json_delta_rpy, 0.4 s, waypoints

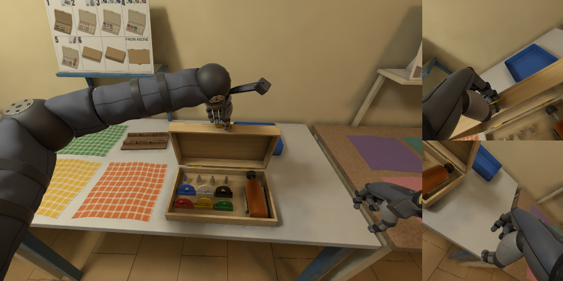R 383 -371 152, -1 0 -100, 100 0 -1, 27, tips 15 18 124, 15 76 125, 6 44 75, -10 40 66, -22 39 59. L 615 -32 267, 14 -12 -98, -99 3 -14, 1, tips 15 -33 124, 21 -48 125, 4 -50 125, -12 -50 121, -27 -49 109. Base. Head 1 38. Camera 137 2 575, 79 2 -62, 3 -100 0

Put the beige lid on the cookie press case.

{"right": {"position": {"x": -0.2, "y": 0.0, "z": 0.2}, "thumb": {"thumb_x": 0.1, "thumb_y": 0.1, "thumb_z": 0.0}, "index": {"index_x": -0.1, "index_y": -1.0, "index_z": 0.0}, "middle": {"middle_x": -0.1, "middle_y": 0.1, "middle_z": 0.0}, "ring": {"ring_x": 0.0, "ring_y": 0.1, "ring_z": 0.1}, "little": {"little_x": 0.2, "little_y": 0.0, "little_z": 0.0}}, "left": {"position": {"x": -41.7, "y": 1.7, "z": -7.8}, "rotation": {"roll": -0.3, "pitch": -9.3, "yaw": 0.0}, "grip": 0.00, "thumb": {"thumb_x": 1.6, "thumb_y": -16.1, "thumb_z": -5.1}, "index": {"index_x": -0.4, "index_y": 10.5, "index_z": -3.8}, "middle": {"middle_x": 0.6, "middle_y": 3.0, "middle_z": -0.9}, "ring": {"ring_x": 0.2, "ring_y": 1.8, "ring_z": -0.5}, "little": {"little_x": 0.0, "little_y": 0.1, "little_z": 0.0}}}
